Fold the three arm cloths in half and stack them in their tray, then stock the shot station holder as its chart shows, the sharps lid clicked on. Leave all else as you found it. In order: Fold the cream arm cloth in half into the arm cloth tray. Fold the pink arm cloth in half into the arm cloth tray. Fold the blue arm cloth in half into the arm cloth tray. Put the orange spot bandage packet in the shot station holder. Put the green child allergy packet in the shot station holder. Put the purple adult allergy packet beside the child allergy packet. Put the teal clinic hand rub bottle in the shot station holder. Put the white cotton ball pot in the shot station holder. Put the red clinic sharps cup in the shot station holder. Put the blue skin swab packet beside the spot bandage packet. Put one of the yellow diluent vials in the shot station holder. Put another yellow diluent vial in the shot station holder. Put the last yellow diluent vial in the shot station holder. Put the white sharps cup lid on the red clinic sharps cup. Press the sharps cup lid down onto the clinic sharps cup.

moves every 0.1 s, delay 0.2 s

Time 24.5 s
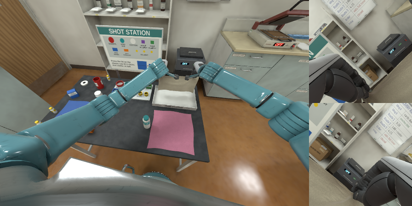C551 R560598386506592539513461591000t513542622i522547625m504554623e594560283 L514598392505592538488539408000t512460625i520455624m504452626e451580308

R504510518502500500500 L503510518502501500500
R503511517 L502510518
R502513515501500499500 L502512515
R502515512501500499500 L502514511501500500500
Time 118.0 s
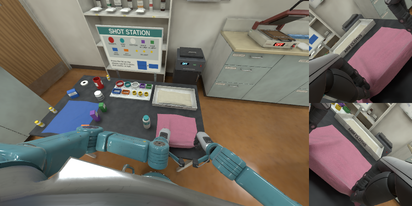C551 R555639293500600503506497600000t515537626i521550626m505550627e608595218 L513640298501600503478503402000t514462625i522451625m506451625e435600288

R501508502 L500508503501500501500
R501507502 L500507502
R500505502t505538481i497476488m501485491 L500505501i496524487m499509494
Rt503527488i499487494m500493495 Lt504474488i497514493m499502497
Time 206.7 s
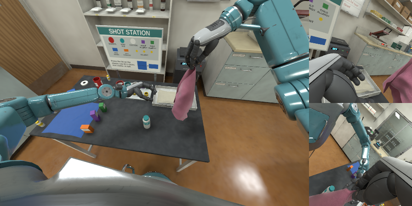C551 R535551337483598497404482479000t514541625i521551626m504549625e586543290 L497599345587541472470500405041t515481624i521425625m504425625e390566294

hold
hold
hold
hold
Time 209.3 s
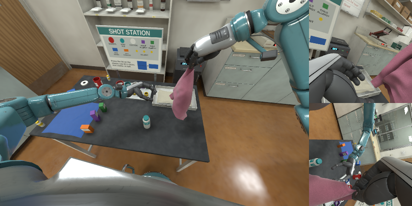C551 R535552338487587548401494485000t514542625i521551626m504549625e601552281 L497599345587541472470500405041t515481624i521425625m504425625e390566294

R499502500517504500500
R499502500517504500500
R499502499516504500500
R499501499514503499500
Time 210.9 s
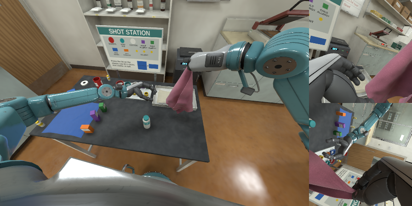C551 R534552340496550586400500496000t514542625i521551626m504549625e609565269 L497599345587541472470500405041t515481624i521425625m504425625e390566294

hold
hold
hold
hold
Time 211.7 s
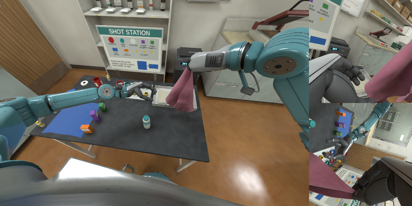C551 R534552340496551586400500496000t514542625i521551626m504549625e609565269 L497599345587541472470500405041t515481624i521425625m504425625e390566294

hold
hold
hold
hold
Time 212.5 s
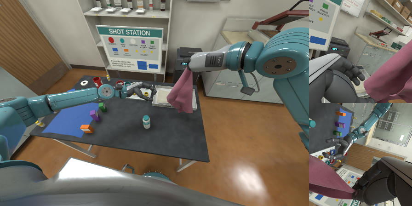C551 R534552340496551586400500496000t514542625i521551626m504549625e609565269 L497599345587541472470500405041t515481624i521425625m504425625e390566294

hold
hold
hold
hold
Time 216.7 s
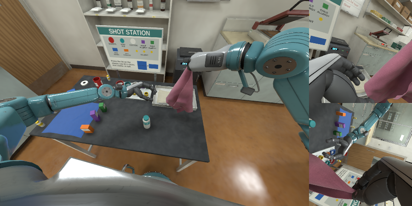C551 R534552340496551586400500496000t514542625i521551626m504549625e609565269 L497599345587541472470500405041t515481624i521425625m504425625e390566294

hold
hold
hold
hold
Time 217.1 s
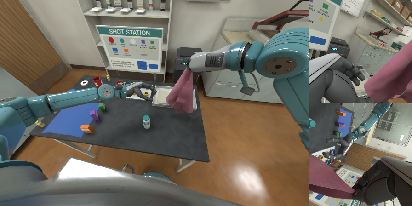C551 R534552340496551586400500496000t514542625i521551626m504549625e609565269 L497599345587541472470500405041t515481624i521425625m504425625e390566294

L502500499500499499500
L504500497500498498500e500496503
L509501494500497497500e502487509
L511501491499495495500e504477515
L513501489499493494500e509473520
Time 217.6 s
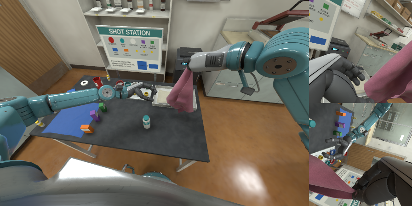C551 R534552340496551586400500496000t514542625i521551626m504549625e609565269 L498599344588539474471501404041t515481624i521425625m504425625e390566294

L516501486499491492500e512482518
L518504485499489492500
L519505483498489492500
L519504483498489492500
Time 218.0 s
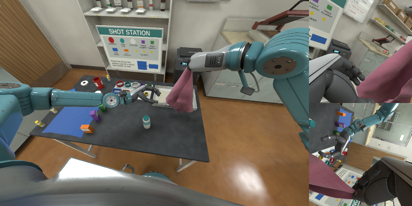C551 R534552340496551586400500496000t514542625i521551626m504549625e609565269 L504599340593531482481502402041t515481624i521425625m504425625e394557301

L519503485499490492500
L516503488499491493500
L512502490499493495500
R500500500 L508501493500496496500
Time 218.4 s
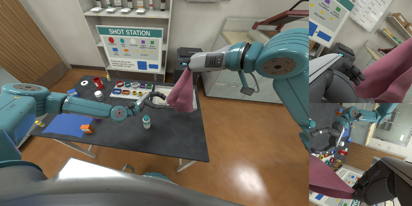C551 R534552340496551586400500496000t514542625i521551626m504549625e609565269 L512600334598520496496501400041t515481624i521425625m504425625e400563304

L505500496500498498500
L503500498500498499500
hold
L500500500
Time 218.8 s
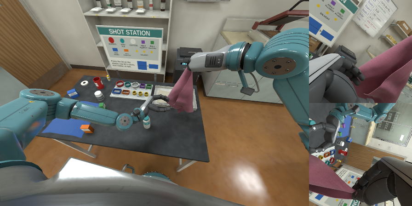C551 R534552340496551586400500496000t514542625i521551626m504549625e609565269 L516601331599514504504500400041t515481624i521425625m504425625e405568304

hold
hold
hold
hold
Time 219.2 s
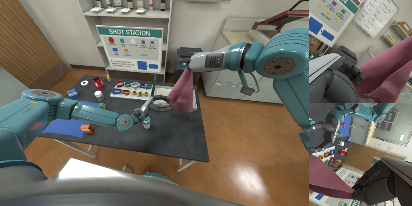C551 R534552340496551586400500496000t514542625i521551626m504549625e609565269 L516601331599514505505500400041t515481624i521425625m504425625e405569304

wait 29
L501500500501501500500
L502500500503501500500i500501500
L504501501505501500500
L506502502507501500500t500499500m500501500
L507502502509501500500e509504504
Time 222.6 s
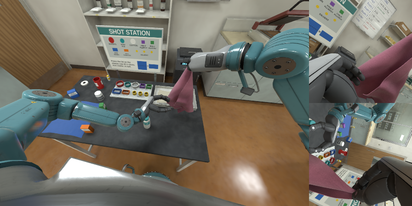C551 R534552340496551586400500496000t514542625i521551626m504549625e609565269 L517601331599513504504503400041t515481624i521425625m504425625e405569304

L507502502510501501500
L507502503510501501500i500501500
L508502502510501500500i500500501
L509503501509501500500t500496500i500502500m500502500
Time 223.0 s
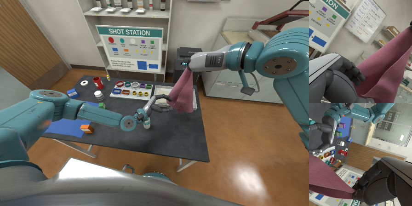C551 R534552340496551586400500496000t514542625i521551626m504549625e609565269 L519601332599514504502516401040t515481624i521426625m504426625e409571306

L511503502507501500500t500498500
L514503502506501500500t500497499i500504499
L515503502504501500500t500499500i500501500
L513502501t500501500
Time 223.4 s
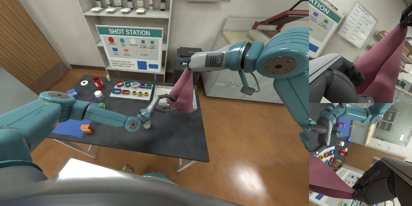C551 R534552340496551586400500496000t514542625i521551626m504549625e609565269 L524603333599513504500528404035t515478624i521428625m504428625e413573306

L510501500
L505501500t500501500
hold
L500500500
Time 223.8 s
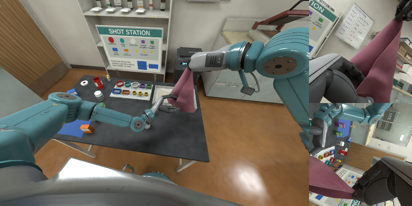C551 R534552340496551586400500496000t514542625i521551626m504549625e609565269 L528603333599513504500530405035t515478624i521428625m504428625e418575307

hold
hold
Lt500498500i500503500m500503500
Lt500496500i500505500m500505500
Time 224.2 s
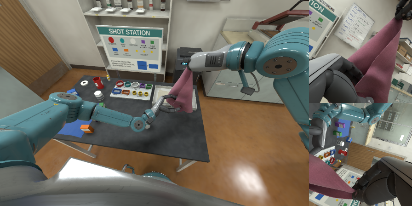C551 R534552340496551586400500496000t514542625i521551626m504549625e609565269 L529603333599513504500530405035t515478624i521428625m504428625e418576307

Lt500496500i500505500m500505500
Lt500496500i500505500m500505500
Lt500496500i500505500m500505500
Li500505500m500505500
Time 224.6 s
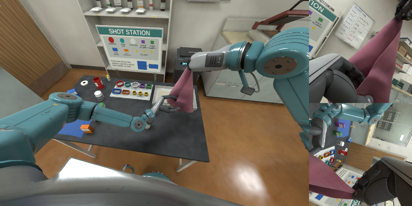C551 R534552340496551586400500496000t514542625i521551626m504549625e609565269 L529603333599513504500530405027t515475624i521433625m504433625e418576307

Lt500496500i500505500m500505500
Lt500496500i500505500m500505500
Lt500496500i500506500m500505500
Lt500496500i500506500m500505500
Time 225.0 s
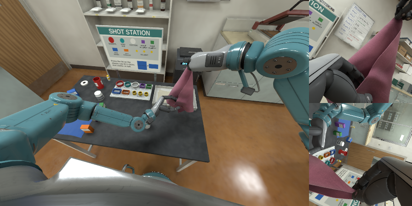C551 R534552340496551586400500496000t514542625i521551626m504549625e609565269 L529603333599513504500530405018t515471624i521439626m504438625e418576307

Lt500496500i500506500m500505500
Lt500496500i500506500m500505500
Lt500496500m500505499
Lt500496500i500506498m500506499
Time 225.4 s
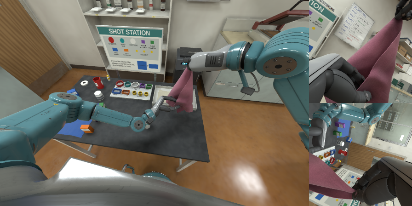C551 R534552340496551586400500496000t514542625i521551626m504549625e609565269 L529603333599513504500530405005t516466624i521446626m504445626e418576307

Lt500496500m500505500
Lt500495500m500504500
Lt500494500
Lt500497499i500501500m500501500
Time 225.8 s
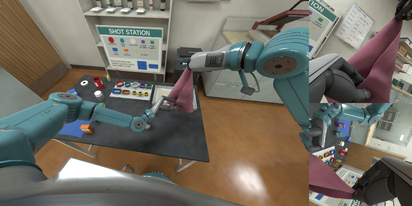C551 R534552340496551586400500496000t514542625i521551626m504549625e609565269 L529603333599513504500530405000t515463625i521450625m504452625e418576307

Lt500492498i499505499m500503499
Lt501488496i499508497m500505498
Lt501486496i499508497
hold
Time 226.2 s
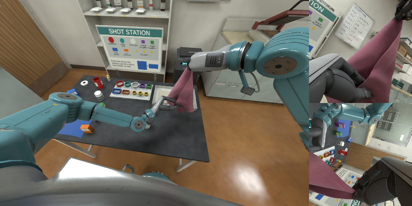C551 R534552340496551586400500496000t514542625i521551626m504549625e609565269 L529603333599513504500530405000t515463625i521450626m504452626e418576307

Lm501504498
Li499509497
hold
hold
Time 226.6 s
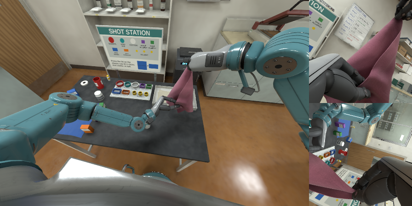C551 R534552340496551586400500496000t514542625i521551626m504549625e609565269 L529603333599513504500530405000t515461625i522450626m504453626e418576307

Li498509497
hold
hold
hold
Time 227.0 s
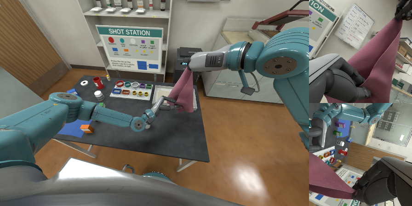C551 R534552340496551586400500496000t514542625i521551626m504549625e609565269 L529603333599513504500530405000t516462625i522450626m504453626e418576307

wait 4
L499500501
R501500500500501501500 L498499501499500501500
R501501500499503502500 L497498502498500501500
R502501500499504503500 L495498502496501501500
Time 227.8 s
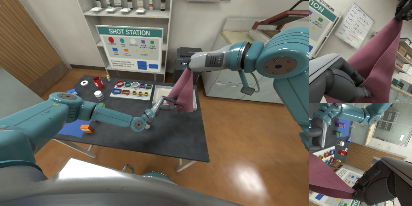C551 R534552340496551586400500496000t514542625i521551626m504549625e609565269 L529603333599513504500530405000t515462625i521450626m504453626e418576307

R502501500499505504500 L493498503495501501500
R502501501498506505500 L492497503494502502500
R503502501497508506500 L490496504492502502500e489485503
R503502501497509507500 L488495505491502503500
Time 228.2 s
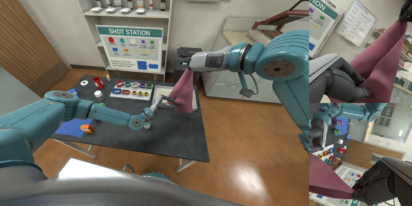C551 R535552340498552586400495501000t514542625i521551626m504549625e609566268 L527603334599515502498526403000t515462625i521450626m504453626e416574307

R504502500497510508500 L487495506490502503500
R505503501496511509500 L485495506489503504500
R505504502496512509500 L484493508490504504500t501486496
R505504502496513510500 L484492508493506505500
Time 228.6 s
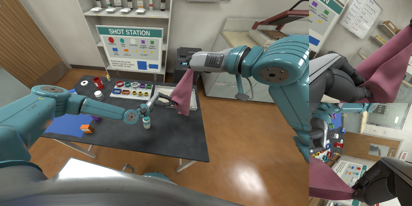C551 R536553340504555583402486514000t514542625i521551626m504549625e608569268 L522601336598519497495513401000t515462625i521450626m504453626e410567308

R506505502495513510500 L485492510497509507500
R506506503495513511500 L486491511500511508500t501487495
R506507504496513511500 L486491511501512508500
R506507504496514510500 L486491511502512508500
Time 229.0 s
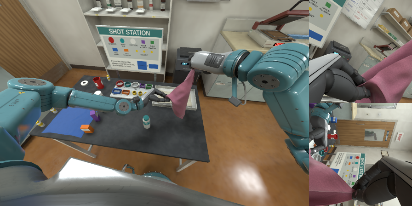C551 R539555340509561579408475530000t514542625i521551626m504549625e606573267 L516599338596524489488502401000t515461625i522449626m504453626e403559308

R506507503495514510500 L487491511502512508500
R507507504495513510500 L487492511503511509500
R508507504496513510500 L487492510504508510500
R508507504496513510500 L490490509505505510500e497488502
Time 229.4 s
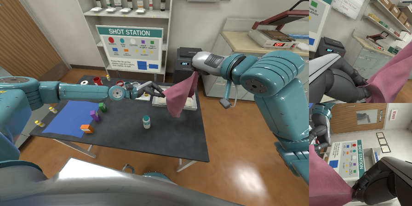C551 R542558342514569571422463551000t514542625i521551626m504549625e602578267 L510595343589536471469502405000t515461625i521450626m504453626e397557304

R508507504496512509500 L495490507506501510500e499475507
R508508504496510508500 L498490505506498510500e500470508
R509507504496510508500 L499488503507496510500
R510508504496512509500 L499488504509494512500
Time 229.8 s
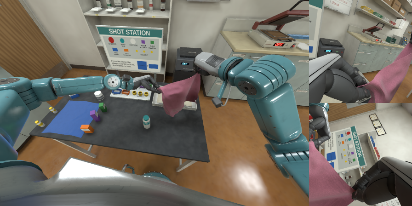C551 R545562343516575564439457566000t514542625i521551626m504549625e598582267 L505592346580551468461503408000t515461625i521450626m504453626e396554304

R511509505496513510500 L499487506510493512500
R511509505496512510500 L499487507510493513500
R510508505496512509500 L501487505510493513500
R509507504496511508500 L502488504510493513500
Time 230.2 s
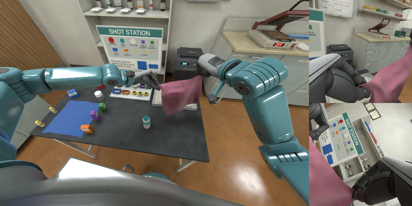C551 R549565345516581556457454578000t514542625i521551626m504549625e595585266 L504587349572566481467508406000t515461625i522450626m504453626e396549305

R507506504497509507500 L502490504509493513500
R506505503498508506500 L503491503509493514500
R506505502497508506500 L504491502508493514500
R506505502497508506500 L504491502508493514500e519488513
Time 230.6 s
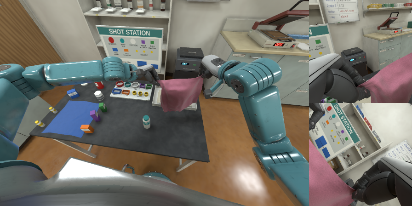C551 R553568346514586550475455585000t514542625i521551626m504549625e592587266 L504583351559580498475516404000t515461625i522450626m504453626e399548308

R505504503498507506500 L504492503508493514500e520488513
R505504503498507506500 L504492503509493514500e523488513
R505504503497507506500 L504493502508493513500e524488512
R505505502497507505500 L503492502508494513500
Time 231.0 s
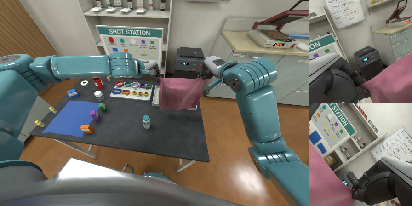C551 R555571347511589545488456589000t514542625i521551626m504549625e590588266 L505580353542590513481523405000t515461625i522450626m504454626e407544313

R505504502498507505500 L503493502507494512500
R504503502498506504500 L503494502506494511500
R504503502498505504500 L503496502506495509500
R503503502499504503500 L503496502505496508500
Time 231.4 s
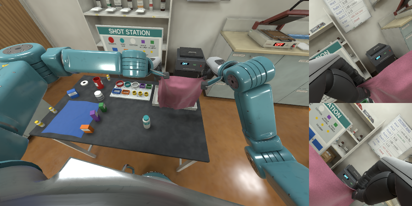C551 R557572348508591541501459591000t514542625i521551626m504549625e587589267 L506576354523594527485531406000t515461625i522450626m504454625e417539317

R503503501499504503500 L502497501504497507500
R502501501499503502500 L501497501503497506500
R502501501499502502500 L501498501502498504500
L501498501502499503500
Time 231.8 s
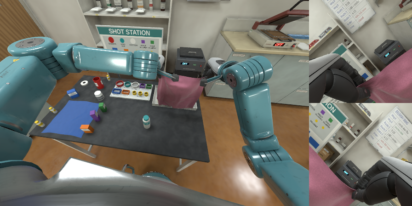C551 R558574349506592538509462592000t514542625i521551626m504549625e586589267 L506575355510593535487536408000t515461625i522450626m504454625e425536320

R500501500500501501500
hold
hold
hold
